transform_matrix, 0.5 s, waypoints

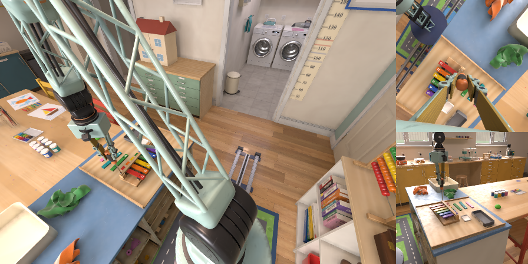R 641 -111 1006, 1 0 -100, 86 51 1, 32. Camera 16 136 1648, 32 -65 -69, -90 -44 0
matrix: -0.510 0.860 0.008 0.641 0.860 0.510 0.001 -0.111 -0.003 0.007 -1.000 1.006; gripper: 0.032

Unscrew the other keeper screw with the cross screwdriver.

matrix: -0.972 0.237 0.001 0.639 0.237 0.972 0.002 -0.112 0.000 0.002 -1.000 1.004; gripper: 0.000
